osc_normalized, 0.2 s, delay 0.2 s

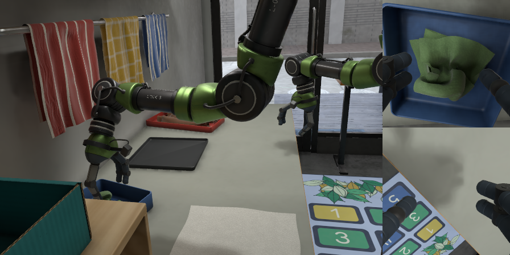R 359 -302 80, 37 0 -93, 93 1 37, 65, tips 0 -42 145, 12 41 147, -12 41 147. L 506 411 100, 1 -7 -100, -25 97 -7, 74, tips 0 46 146, 12 -45 147, -12 -46 147. Base. Camera -180 815 515, 65 -68 -33, -74 -67 -6

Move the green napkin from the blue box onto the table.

[0.000, 0.000, 0.000, 0.000, 0.000, 0.000, -0.04, 0.000, 0.000, 0.000, 0.000, 0.000, 0.000, 0.000, 0.000, 0.000, 0.068, -0.022, -0.073, 0.024, 0.005, 0.001, 0.34, 0.000, -0.036, 0.000, 0.000, 0.033, 0.000, 0.000, 0.038, 0.000, 0.000, 0.000, 0.000]
